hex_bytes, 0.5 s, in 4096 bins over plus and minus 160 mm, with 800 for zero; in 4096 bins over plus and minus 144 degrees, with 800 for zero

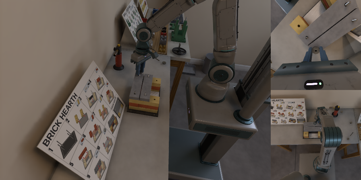R 58 553 748, 0 100 0, -68 0 -73, 25. Base. Camera 683, 4 68 73, 100 -6 0

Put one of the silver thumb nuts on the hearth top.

7F97F8882800800800FFF800800800
